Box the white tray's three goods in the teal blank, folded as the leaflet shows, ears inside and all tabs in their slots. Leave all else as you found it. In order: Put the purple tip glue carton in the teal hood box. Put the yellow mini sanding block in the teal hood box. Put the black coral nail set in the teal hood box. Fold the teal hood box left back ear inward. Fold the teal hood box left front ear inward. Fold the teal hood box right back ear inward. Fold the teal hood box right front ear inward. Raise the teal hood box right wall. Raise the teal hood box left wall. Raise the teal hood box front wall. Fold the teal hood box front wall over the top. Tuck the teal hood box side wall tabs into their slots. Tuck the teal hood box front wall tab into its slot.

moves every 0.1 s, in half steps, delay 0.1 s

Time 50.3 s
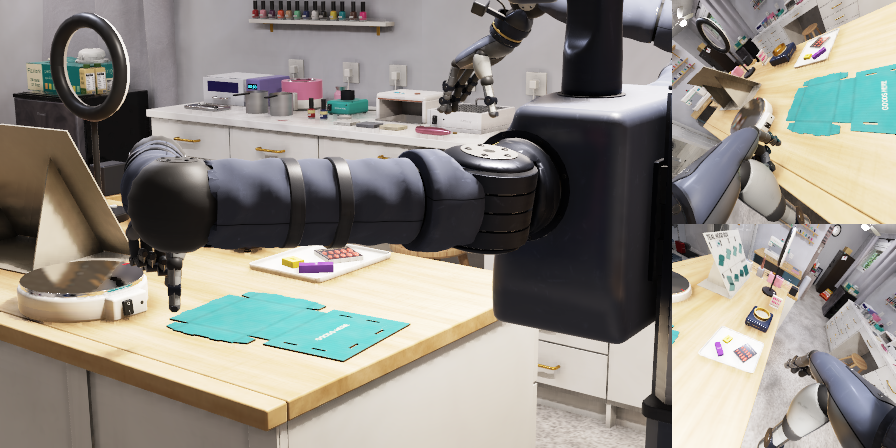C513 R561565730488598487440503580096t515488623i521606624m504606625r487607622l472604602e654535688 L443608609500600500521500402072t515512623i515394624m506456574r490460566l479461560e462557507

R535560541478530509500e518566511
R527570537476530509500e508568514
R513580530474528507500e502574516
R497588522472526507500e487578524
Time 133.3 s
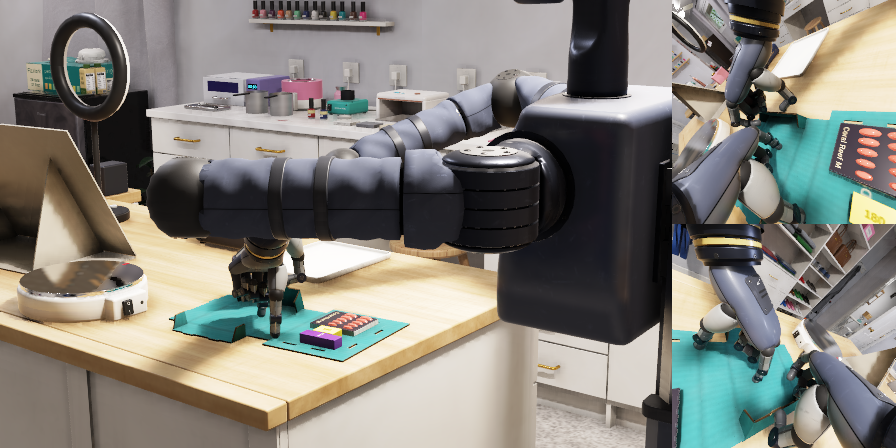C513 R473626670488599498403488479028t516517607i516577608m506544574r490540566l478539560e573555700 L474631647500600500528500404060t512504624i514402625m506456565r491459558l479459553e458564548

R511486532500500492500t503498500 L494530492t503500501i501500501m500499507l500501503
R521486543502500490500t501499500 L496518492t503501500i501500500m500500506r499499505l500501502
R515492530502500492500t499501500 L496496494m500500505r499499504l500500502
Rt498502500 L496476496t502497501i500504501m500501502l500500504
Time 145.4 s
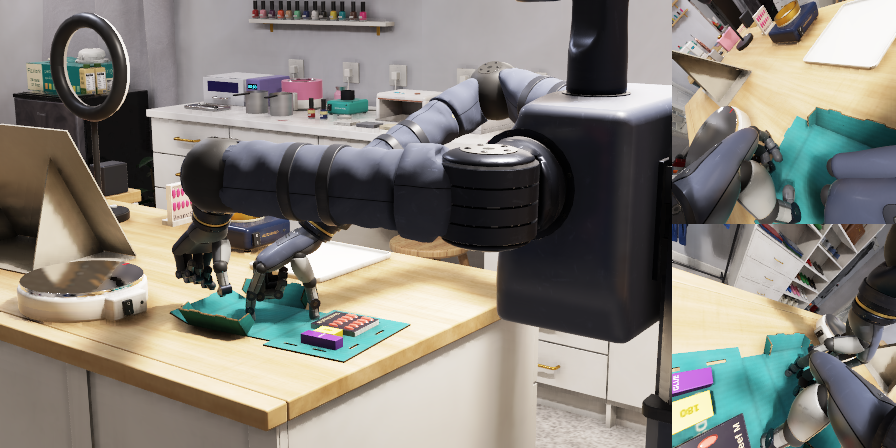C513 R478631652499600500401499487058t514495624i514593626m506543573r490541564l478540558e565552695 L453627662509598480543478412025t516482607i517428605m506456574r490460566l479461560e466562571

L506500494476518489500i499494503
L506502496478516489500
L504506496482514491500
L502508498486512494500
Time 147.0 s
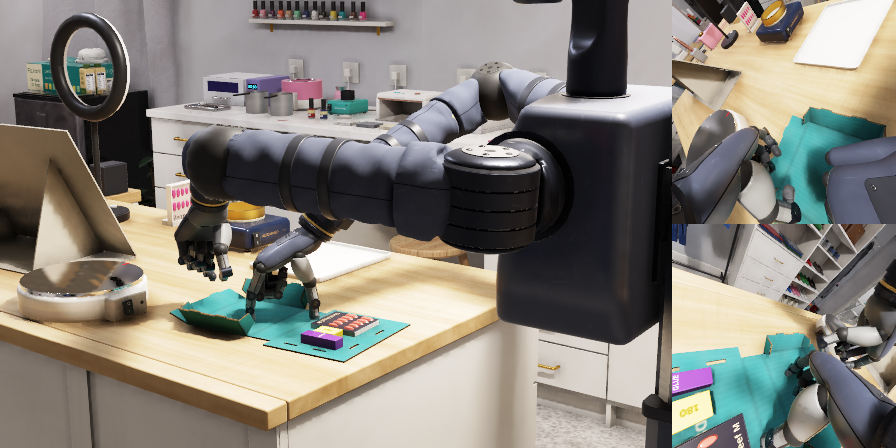C513 R478631652498600500401498487058t515495624i514593626m506543573r490541564l478540558e565552695 L452621663507598483546482413027t516482607i516424607m506456574r490460566l479461560e466558572

L477506517522482509500
L473508521518486507500
L461512527
L463532525
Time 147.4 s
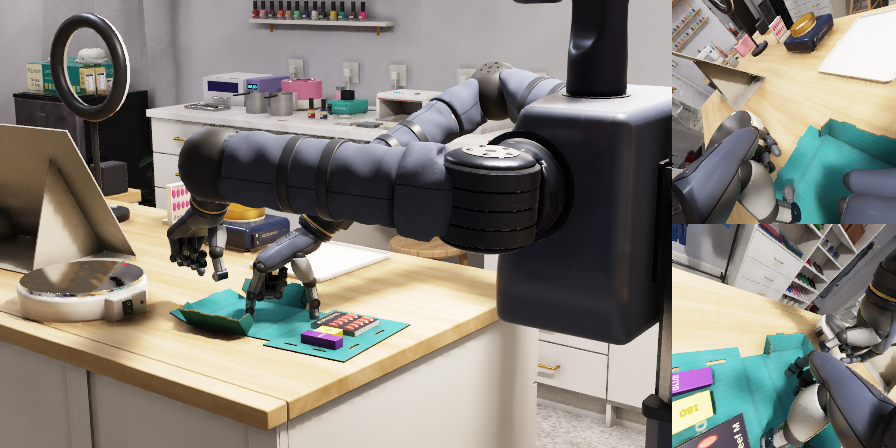C513 R478631652498600500401499487058t515495624i514593626m506543573r490541564l478540558e565552695 L446622667504600494553493416027t516482607i516424607m506456574r490460566l479461560e465559570

L480560513e506524516
L492568506
L494550504
L494536504
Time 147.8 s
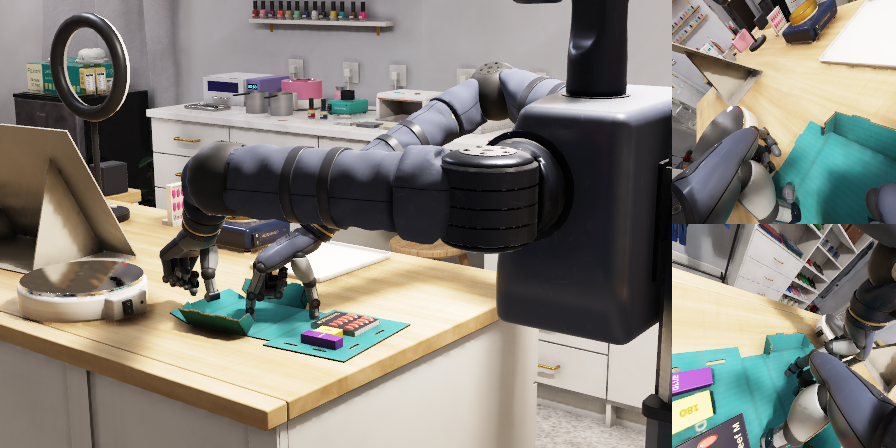C513 R478631652498600500401498487058t515495624i514593626m506543573r490541564l478540558e565552695 L446633668504600494553492416027t516482607i516424607m506456574r490460566l479461560e467565573

L494530504
L498524502
L504516498
L508508492
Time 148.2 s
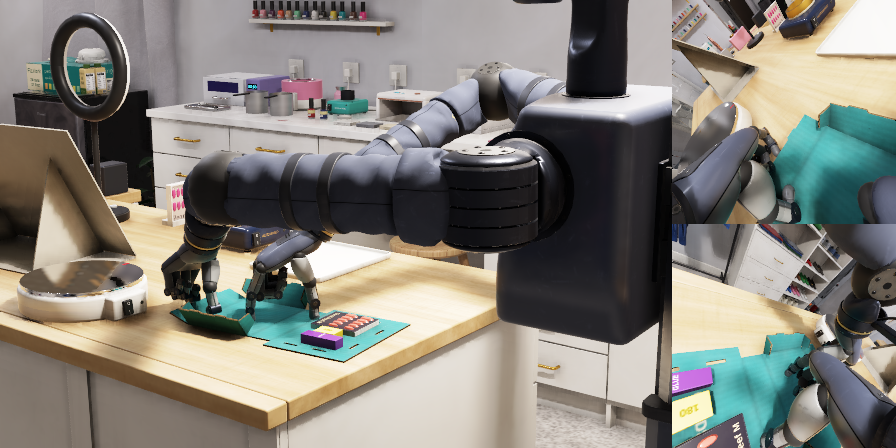C513 R478631652498600500401499487058t515495624i514593626m506543573r490541564l478540558e565552695 L447636667504600494553493416027t516482607i516424607m506456574r490460566l479461560e466566573

L512508490
L512506490
L508504494i500501500
L504502498i500504500
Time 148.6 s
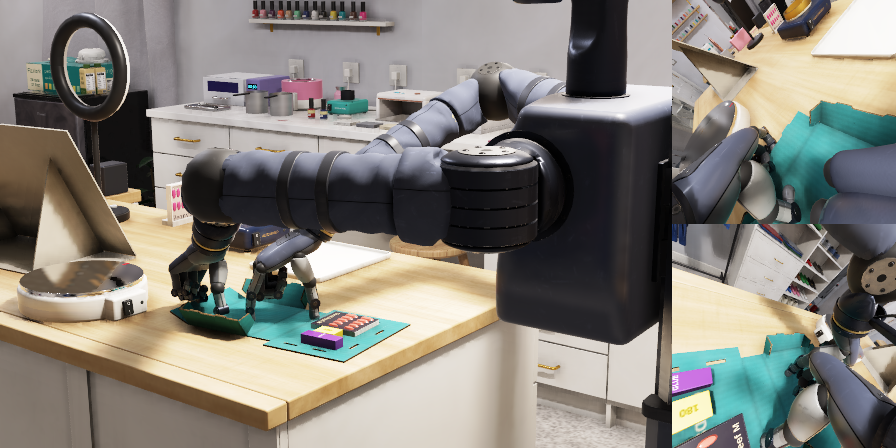C513 R478631652498600500401498487058t515495624i514592626m506543573r490541564l478540558e565552695 L450635665504600494553493416030t516482607i516419608m506456575r490460566l479461560e465565570

L502502500
L500500502i501506499
L500498502i501507498m500501499
L498498504i501508498
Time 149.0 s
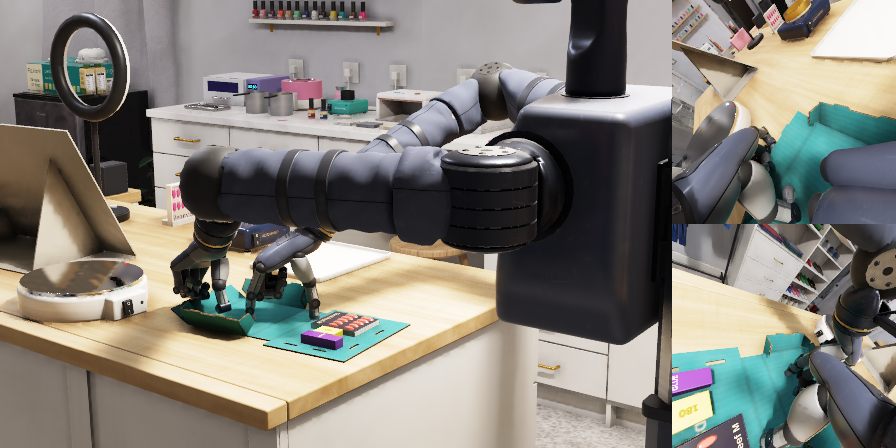C513 R478631652498600500401498487058t515495624i514592626m506543573r490541564l478540558e565552695 L450634665504600493553492416029t516482607i515420609m506456574r490460566l479461560e465564569

L496496504i501509497m499501500
L496494504
L496490504i501508497
L498488504i501508497
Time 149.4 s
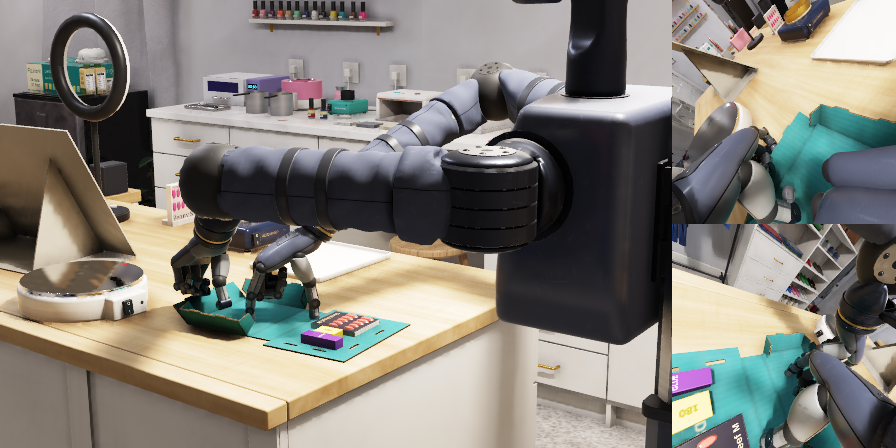C513 R478631652498600500401498487058t515495624i514592626m506543573r490541564l478540558e565552695 L450632665504600493553492416027t516482607i516423609m506457574r490460566l479461560e465563569

L496486502500502500500
L498482500494506496500i501507496
L502480498488510492500m501499500
L506482496482516489500
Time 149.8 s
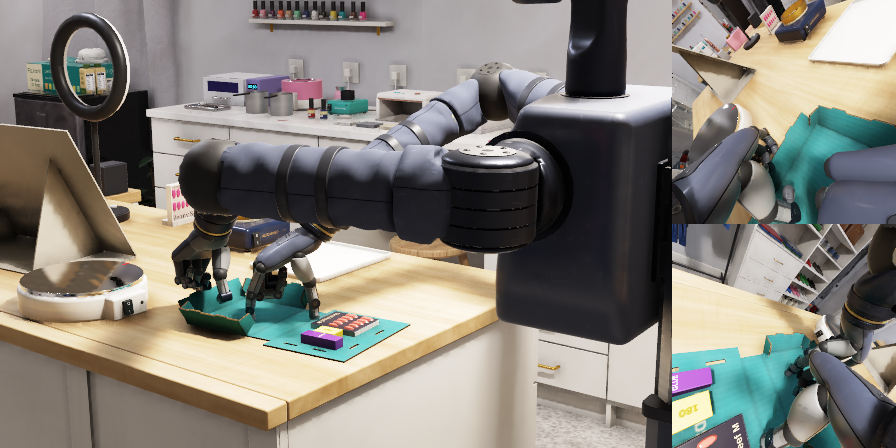C513 R478631652498600500401498487058t515495624i514592626m506543573r490541564l478540558e565552695 L452628663507599486548484414026t516482607i516425607m506457574r490460566l479461560e465562570

L508486492480518489500i501505497
L508492494478518489500i501504498
L510498494478518489500
Re492520498 L510502494480518489500e515496526
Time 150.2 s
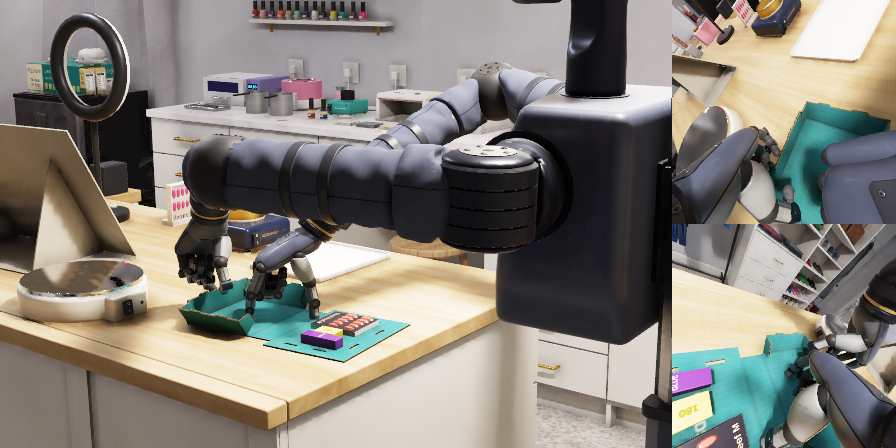C513 R478631652498600500401498487058t515495624i514592626m506543573r490541564l478540558e565552695 L454626660512595470535467412027t516482607i516424607m506456574r490460566l479461560e467561575

L508504496484516492500
L506504498488510494500
hold
Li501505499
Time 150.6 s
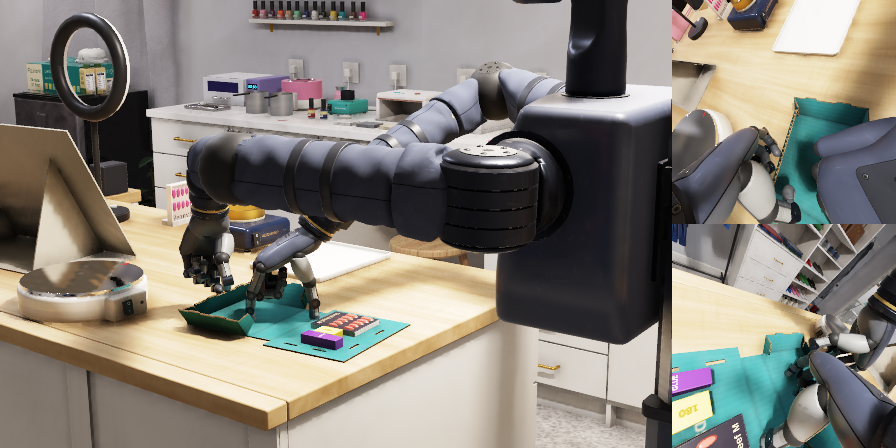C513 R478631652498600500401498487058t515495624i514592626m506543573r490541564l478540558e565552695 L456626659512592463530461413027t516482607i516424606m506456574r490460566l479461560e470561579

L500508502498502498500i501505500
hold
R506550506i501503500 L496498504502500500500i500504500
R506546506t500502501i501504500r500499501 L492480506506496502500i500504500
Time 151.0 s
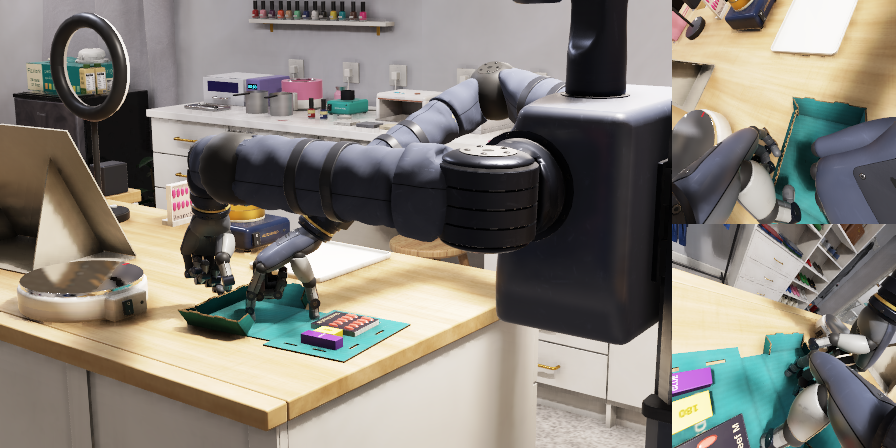C513 R478631652498600500401498487058t515495624i514593626m506543573r490541564l478540558e565552695 L456625659512593464530462413026t516482607i517427606m506456574r490460566l479461560e469561578

R506538506t500501501i501506500m500500501l501500501 L484468515518488507500i500503500
R504528506r500500501 L471466533532480513500i500499501
R504510504t500498500i501506499 L463466545539474517500i500496501
R502486504i501506498e500478496 L463468547541472519500
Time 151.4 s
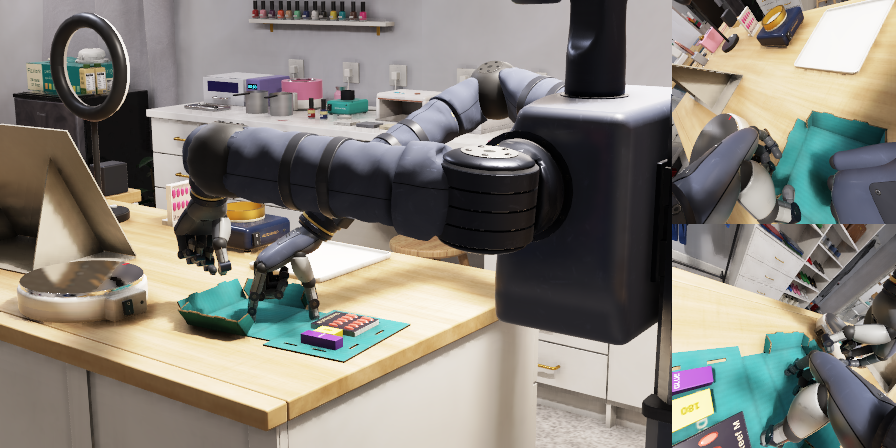C513 R479631653500600500401500488058t515496625i515596626m506543574r490540566l479540559e565551695 L451618666507599485545483412026t516482607i517427607m506456574r490460566l479461560e466556572

R508458498500496498500i500505498e510462498 L473476535533480517500e494478484
R522434485500488504500i500502499 L490486514e498486492
R551442472500478508500i500499501 L502494502504498502500
R579474458502464514500i500498501 Li499499500
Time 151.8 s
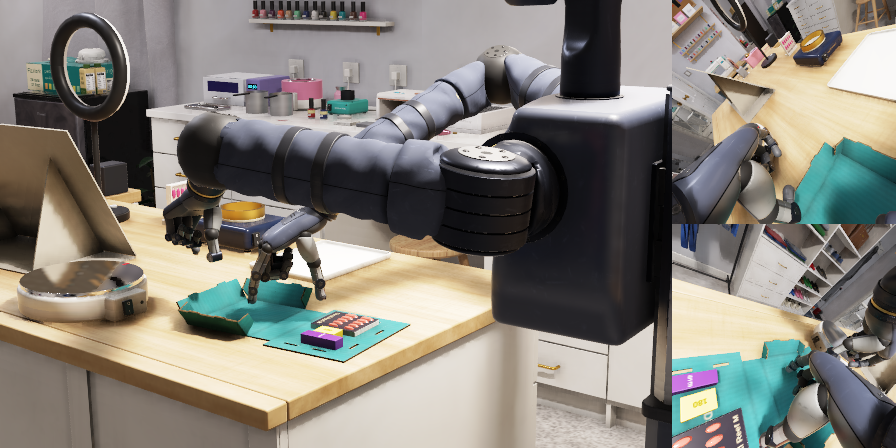C513 R486619649496600500403496475062t515495625i515600625m506543574r490540566l479540559e571544697 L447614671500600500553500415027t516482607i517425607m506456574r490460566l479461560e466554571

R596498451499454518500
R602506447499452518500e573512530
R602504447499452518500
R600504445499450520500
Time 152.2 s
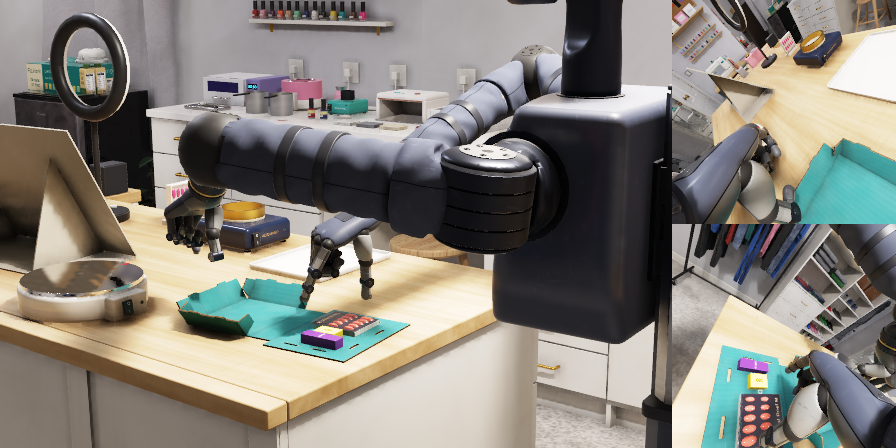C513 R508620637482598497420483443061t515495625i515598626m506543574r490540566l479540559e587546704 L447614671500600500553500415027t516482607i516424607m506456574r490460566l479461560e466554571

R577504456500462514500
R537502479498482506500
hold
R498504500
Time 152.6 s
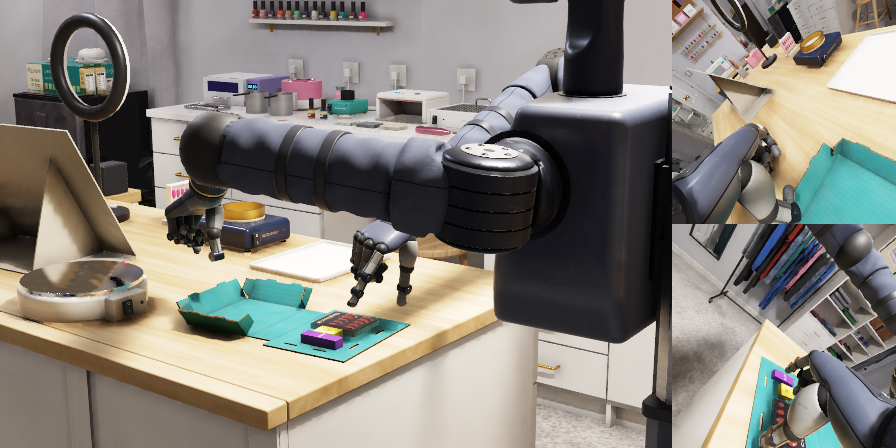C513 R515620633477597493429479433061t515495625i515598626m506543574r490540566l479540559e594547705 L447614671500600500553500415027t516482607i516424607m506456574r490460566l479461560e466554571

hold
hold
hold
L502500498
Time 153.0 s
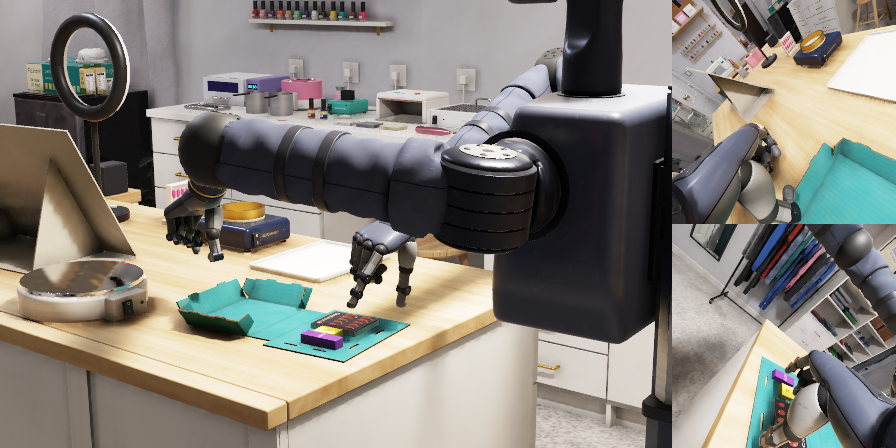C513 R515620633478597493429479433061t515495625i515598626m506543574r490540566l479540559e594547705 L447614671500600500553500415027t516482607i516424607m506456574r490460566l479461560e466554571

R500502498
hold
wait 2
Lt504498501i500497502m500500501
Lt526486503i500481507m499501515r500501505l500500501
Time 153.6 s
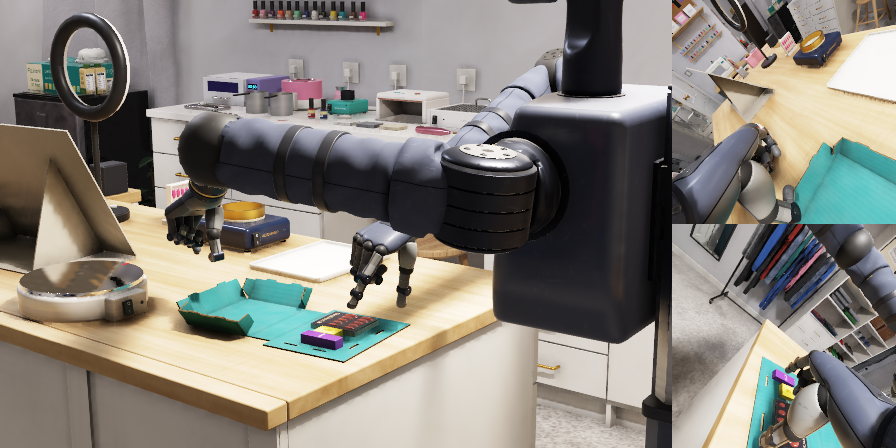C513 R515620633478597493429479433061t515495625i515598626m506543574r490540566l479540559e594547705 L447614671500600500553500415027t517482607i516423608m506456574r490460566l479461560e466554570

Lt545466497i502461506m497471545r498491535l499500516
Lt546448483i508446491m497418543r494448553l492479540
Lt524439470i509458485m499399512r492404529l483435535
Lt496447469i508478487m501427484r494414498l481421507
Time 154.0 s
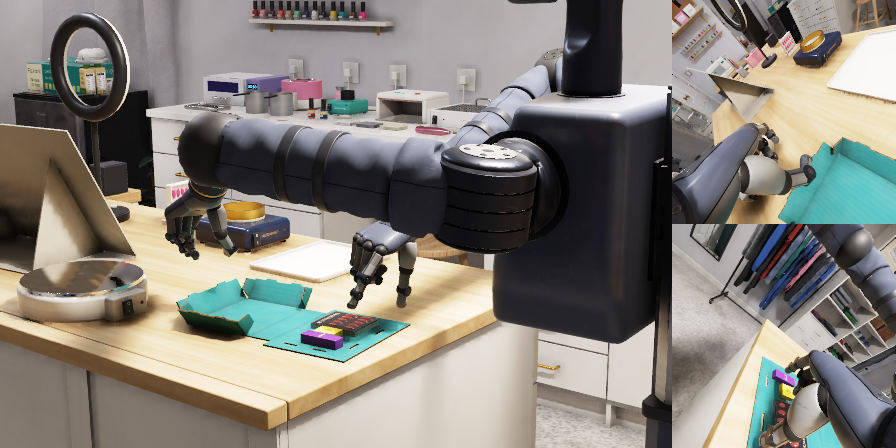C513 R515620633478597493429479433061t515495625i515598626m506543574r490540566l479540559e594547705 L447614671500600500553500415041t573430594i523366605m503380624r484407622l471436602e466554570

Lt486467479i504493494m501472483r499454482l487446488
Lt491488491i500501502m500495495l497484491
Lt496505505i494522518m499520512r501506504l499499499
Lt493522514i491554528m500567515r503546516l503521511
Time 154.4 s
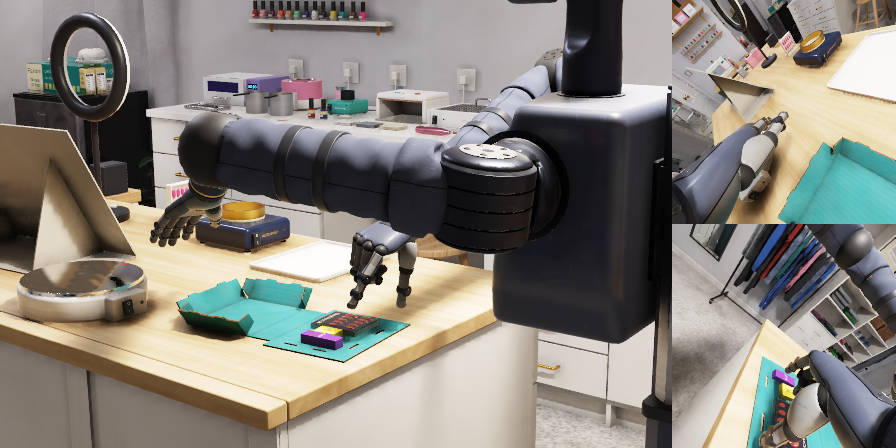C513 R515620633478597493429479433061t515495625i515598626m506543574r490540566l479540559e594547705 L447614671500600500553500415023t561400575i524366607m504358612r483364606l459384592e466554570

Lt481535514i493579520m501595482r506586495l511556508
Lt470543502i497563506m502574456r506582457l518572477
Lt472534493m501532458r504545452l513551460
Lt482522495l509516465
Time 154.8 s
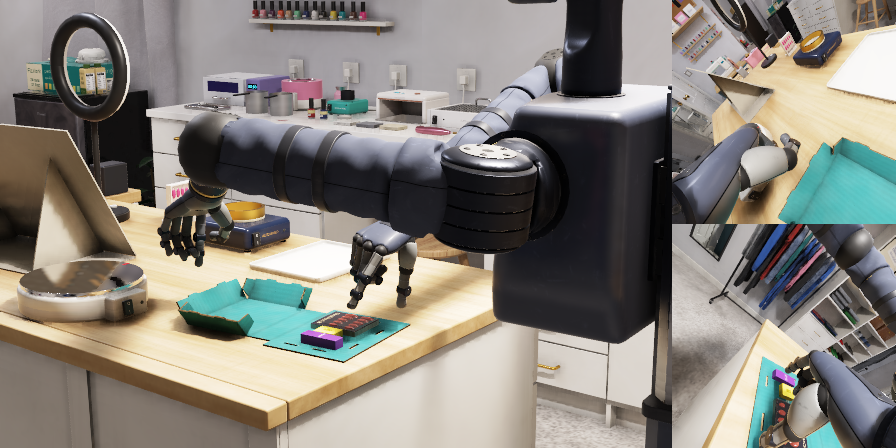C513 R515620633478597493429479433061t515495625i515598626m506543574r490540566l479540559e594547705 L447614671500600500553500415000t531445585i517445626m505455583r489459577l475460576e466554570

Lt491511498i500504499m501501496r501501493l503502485
Lt496505498i500502500m500501495r500500494l501500494
Rt505503501i500503499m500500501 Li500502500
Rt532522500i502514495m499499515r500499505l500499501 Li501504499m500500497
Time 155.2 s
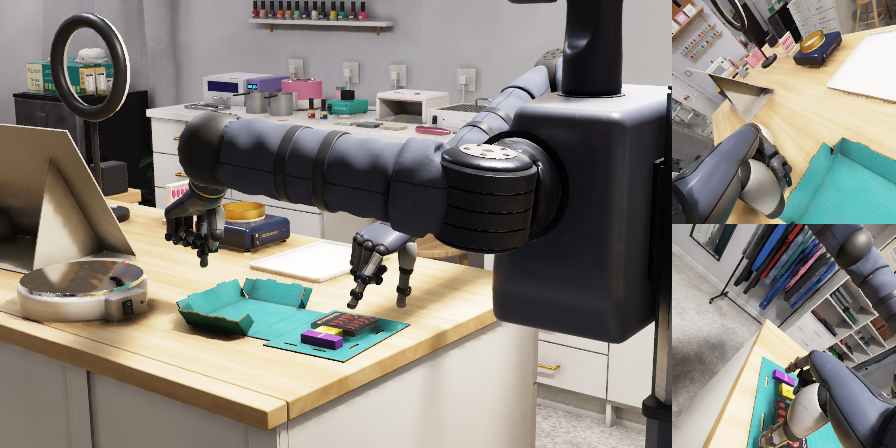C513 R515620633478597493429479433061t516495625i515599625m506543574r490540566l479540559e594547705 L447614671500600500553500415000t522456581i517449626m506457575r490460567l478461560e466554570

Rt554550487i506531484m497529545r498509535l499500516
Rt550574468i509537476m497581543r494551554l493520539
Rt515581454i509526481m499601512r493595530l482563536
Rt485562462m501573485r495587498l481576511
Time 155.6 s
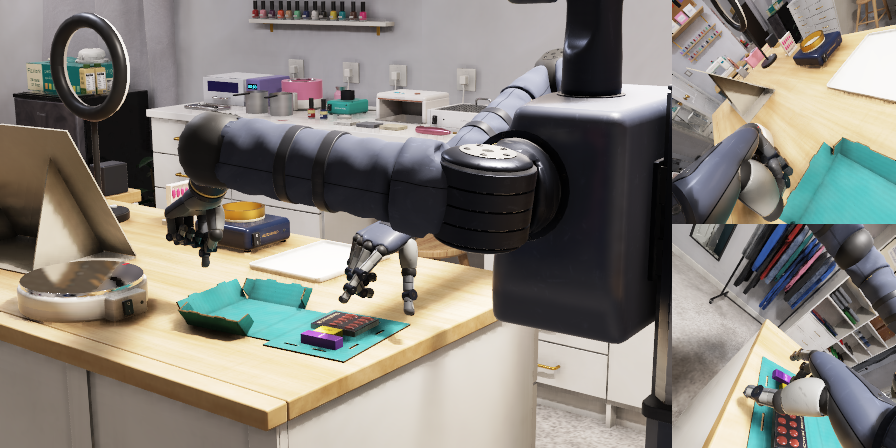C513 R515620633478597493429479433042t579571594i524638603m503619624r485592622l472563601e594547705 L447614671500600500553500415000t521456581i518452625m506456574r490460566l478461560e466554570

Ri502506494l486555489
Rt488509497i499500500m500506495l497518491
Rt496494506i493479517m499480512r500493504l499503497
Rt495479512i491446529m499433515r502457516l503480510
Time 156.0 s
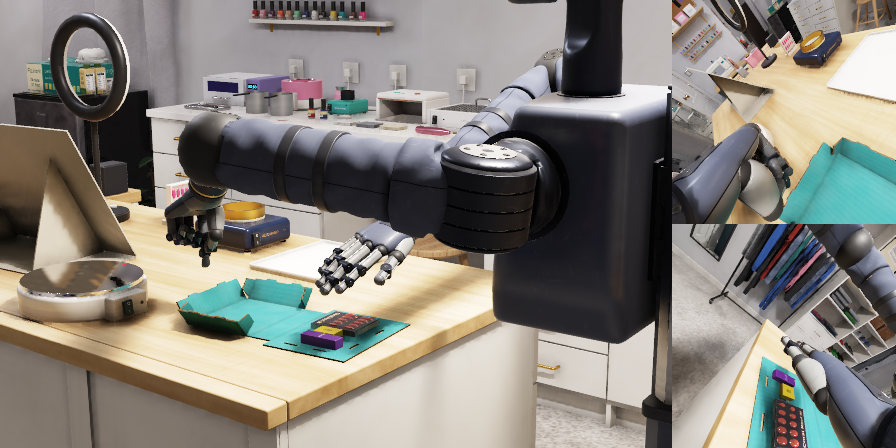C513 R515620633478597493429479433027t558602576i525640601m504647609r483638604l459616593e594547705 L447614671500600500553500415000t521456581i518452625m506456574r490460566l478461560e466554570

Rt485466511i493419521m501405482r505415497l512441506
Rt473457502i497434507m503426456r506418460l517430480
Rt473464494i500464498m501467458r505452452l513451458
Rt481477494i501485497m501493481r502488470l509484464
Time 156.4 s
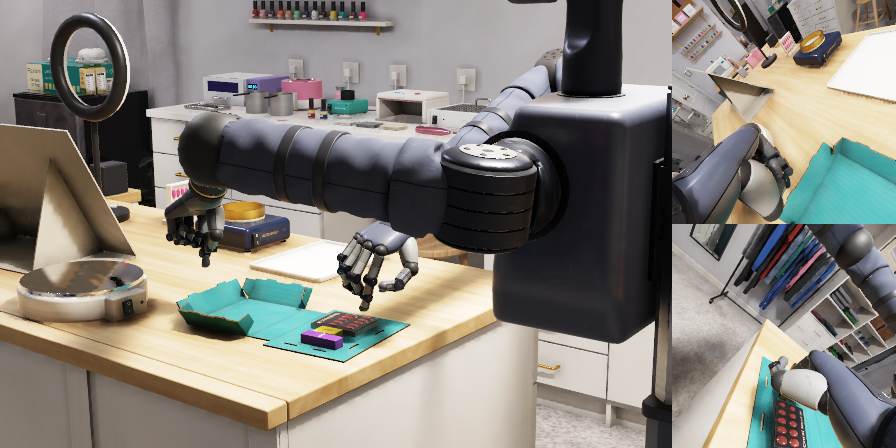C513 R515620633478597493429479433000t532556585i516555626m506545583r490541579l475541577e594547705 L447614671500600500553500415000t521456581i518452625m506456574r490460566l478461560e466554570

Rt492490497l503498484
Rt496496498m501500495r500500494l501499495
R500514500t497498499 L488506508
R500538500t498498499m500500497l500500499 L465520521
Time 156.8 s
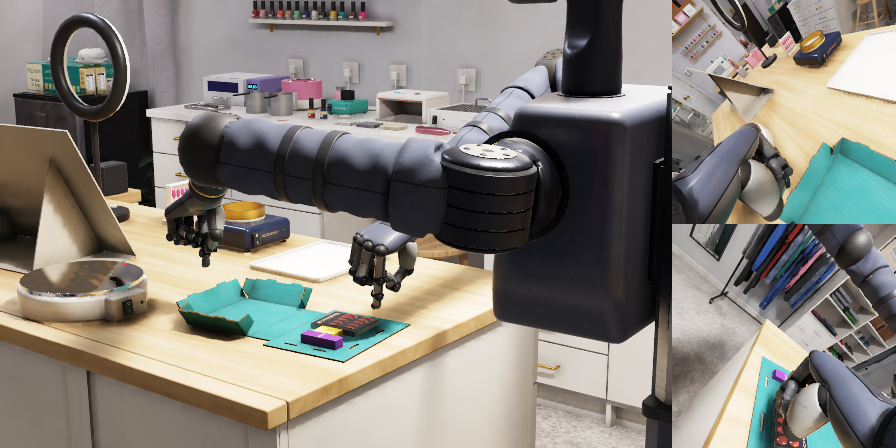C513 R515621633478597493429479433000t523545581i517549625m506543576r490540568l478539560e594549706 L447614671500600500553500415000t521456581i518452625m506456574r490460566l478461560e466554571

R500550502t499499499r500500499 L463532525
R498544502 L480536513
R500534502 L498532502
R502528498 L506532494
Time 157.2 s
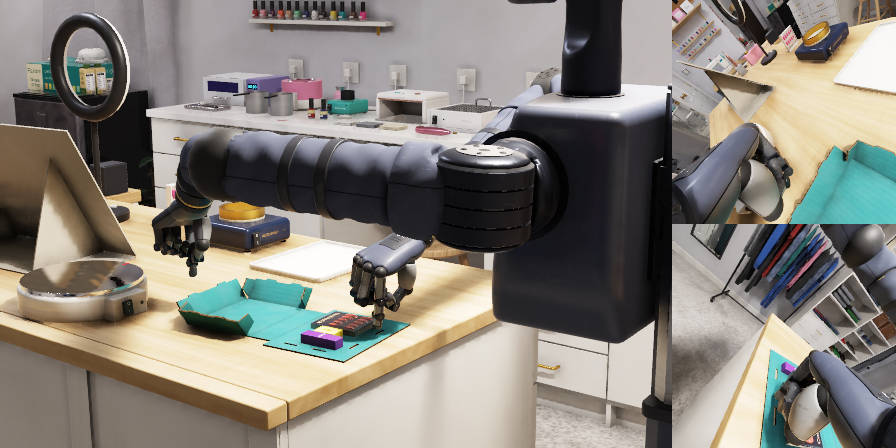C513 R515630633478597493429479433000t521544580i517548625m506543574r490540567l478539560e593558706 L441621675500600499553499415000t521456581i518452625m506456574r490460566l478461560e468560576

R502520498 L512532490
L514530490
R502518500 L518524487
L525516483e493488482
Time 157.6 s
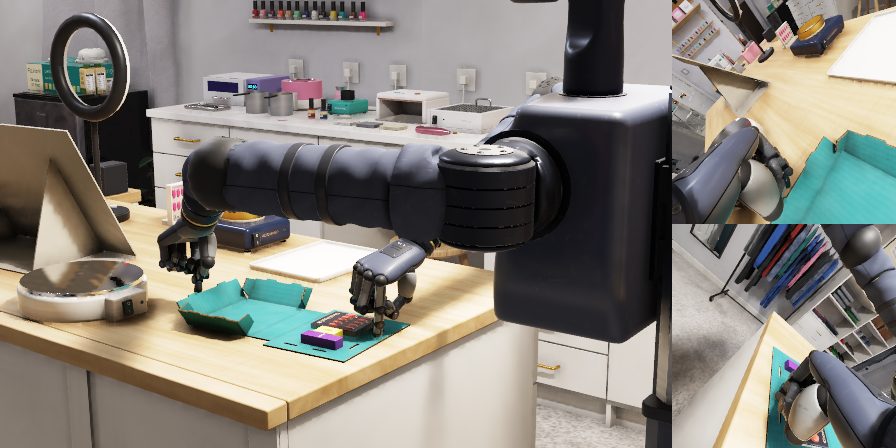C513 R515631633476597493429478433000t521544580i517547624m506543574r490540567l478539560e593559707 L445628672500600500553500415000t521456581i518452625m506456574r490460566l478461560e467562573

L527504483e491486480
Ri500502501 L522496485e492488484
L518480489
L516452490
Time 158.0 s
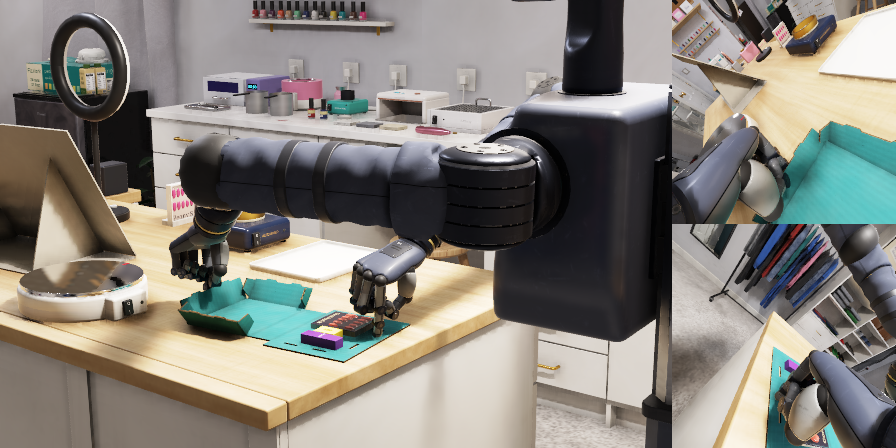C513 R515631633476597493429478433000t521544580i517546624m506543574r490540567l478539560e593559707 L450628669500600500553500415000t521456581i517450625m506456574r490460566l478461560e465559570

Ri499503501 L520424487i500503499
L533412479e495444472
Ri499504501 L543412471i500504499e497438470
L551420466
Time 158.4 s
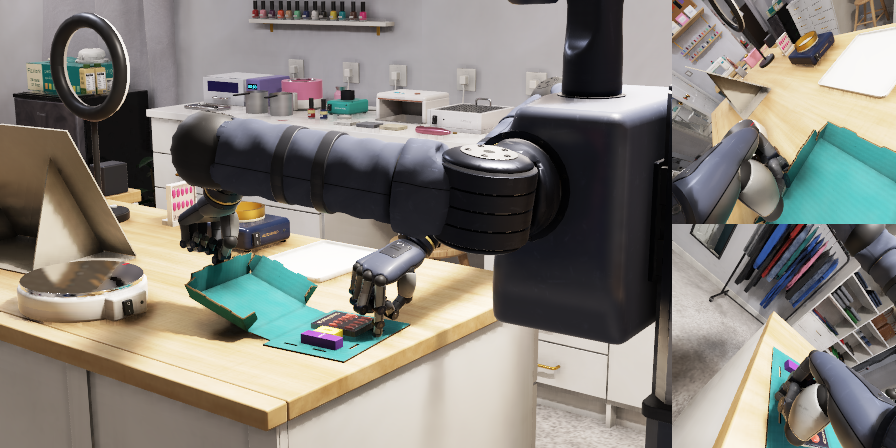C513 R515631633476597493429478433000t521544580i517547624m506543574r490540567l478539560e593559707 L457609665499600500553501415000t521456581i517450625m506456574r490460566l478461560e464548564

L559430462i501505498
L567440456
L574454452i500502499e503456466
L576466450i500502499
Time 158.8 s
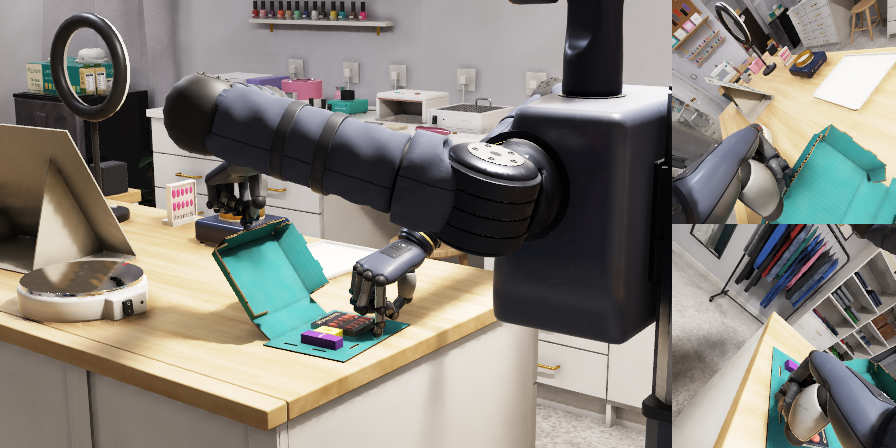C513 R515632633476597493429478433000t521544580i517546624m506543574r490540567l478539560e593559707 L469596657499600501553501415000t521456580i518454624m506456574r490460566l478461560e464538556

L576480452i500502499
L572494452
Ri499504501 L567506454i500499500
R502518500 L563516458i499498501e502488494
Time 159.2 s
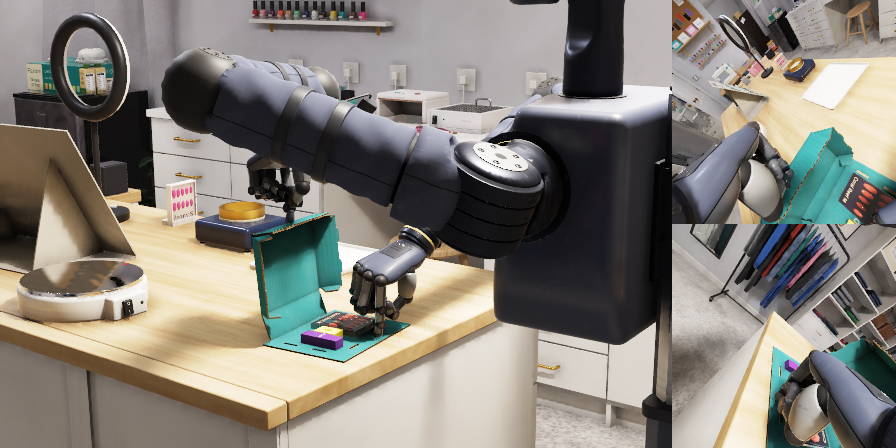C513 R515632633476597493429478433000t521544580i517547624m506543574r490540567l478539560e593559707 L488592645499600501553501415000t521457581i518456623m506456574r490460566l478461560e464533551

L547520469i499497501e502492500
L522522485i499496501e500502502
Ri499505501 L504522496i499498501e498508504
L494524502i499494502e498510506
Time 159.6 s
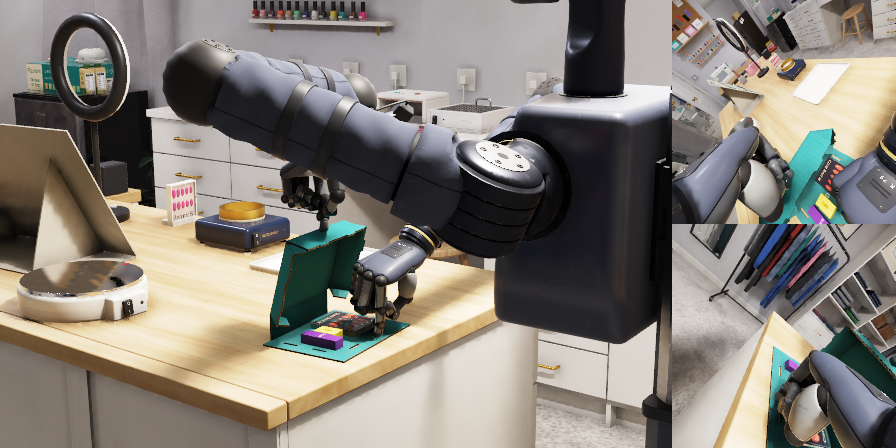C513 R515632633476597493429478433000t521544580i517547624m506543574r490540567l478539560e593559707 L495594640500600501553501415000t521457581i518458623m506456574r490460566l478461560e465532551

L492528504e496512506
Ri499505501 L492532502i499494502e496514506
Ri499505501 L494534500i498491503
L496534498i498490504
